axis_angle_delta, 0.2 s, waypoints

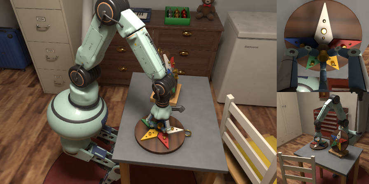R 340 -170 49, 0 0 -100, -44 -90 0, 23, tips 0 -20 131, 17 11 132, -16 11 132. Base. Camera 289 -856 828, -6 77 -64, 100 7 0

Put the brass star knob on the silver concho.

position: 0.1 0.1 -0.1; rotation: 0.00 0.00 -1.00 29.5; gripper: 0.8; thumb: 0.0 0.5 -0.3; index: -1.0 -0.6 -0.5; middle: 1.0 -0.5 -0.6
base: 0.0 0.0 0.0
